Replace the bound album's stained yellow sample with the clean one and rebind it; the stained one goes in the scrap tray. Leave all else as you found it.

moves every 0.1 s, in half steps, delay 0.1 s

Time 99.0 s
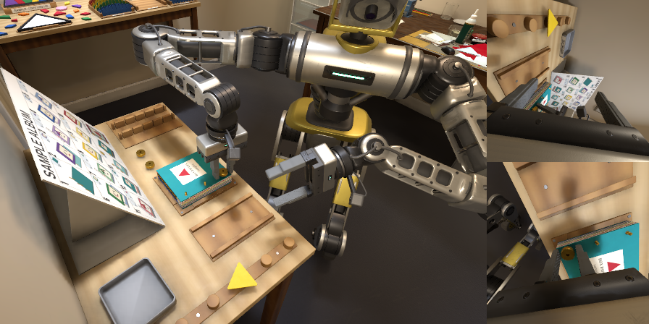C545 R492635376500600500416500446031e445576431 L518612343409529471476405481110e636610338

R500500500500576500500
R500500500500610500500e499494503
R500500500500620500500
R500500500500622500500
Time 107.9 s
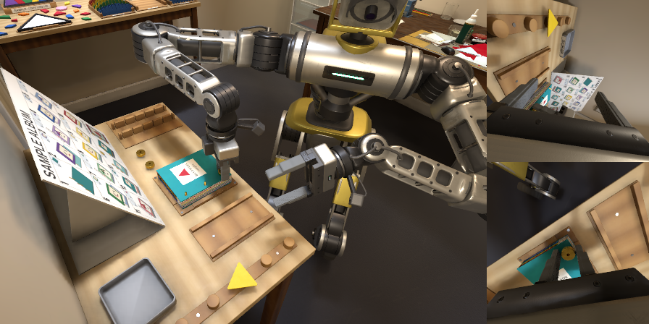C545 R492635376500600500511500401030e445574431 L518612343409529471476405481110e636610338

R500500500501622502500
R500500500500596500500
R500500500500548500500
hold
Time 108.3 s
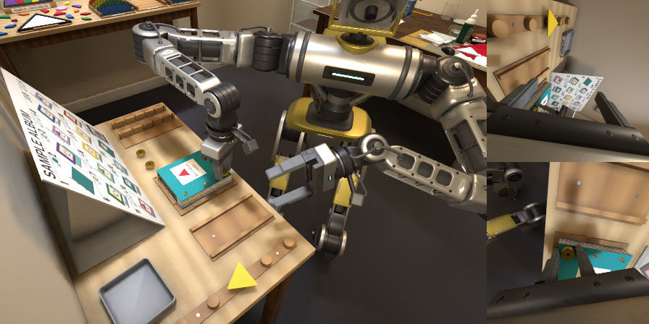C545 R492635376500600500448500415030e445574431 L518612343409529471476405481110e636610338

hold
hold
R500500500500500500470
hold
hold
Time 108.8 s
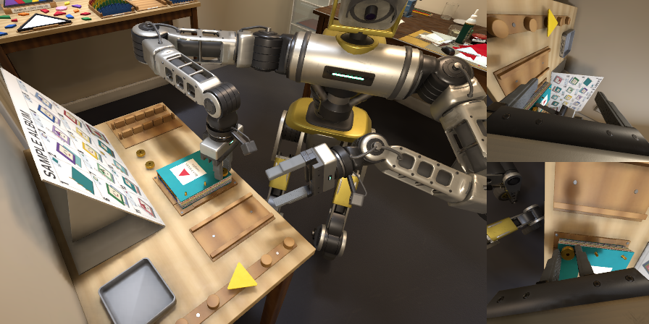C545 R492635376499600500448500415023e445574430 L518612343409529471476405481110e636610338

hold
R500500500500474500500
R500500500499426498500e501496502
R500500500499392498500
